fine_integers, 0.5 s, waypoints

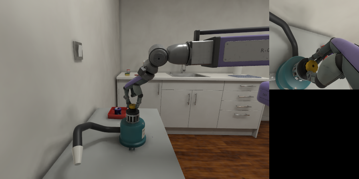R 671 51 165, -5 3 -100, 92 -39 -6, 21, tips 13 29 121, 24 65 123, 7 66 123, -8 29 65, -17 30 57. Base. Camera 548 565 361, 21 -95 -23, -98 -22 1
67096,5109,16530,-25720,-17044,449,2143,1272,2890,12146,2432,6471,12319,656,6595,12253,-807,2859,6536,-1664,3027,5688,0,0,0

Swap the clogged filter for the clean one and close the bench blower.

67110,5126,16645,-30895,-962,21,668,1858,5004,11374,2182,5173,12016,552,5434,11842,-840,2902,6460,-1590,3034,5754,2,1,1
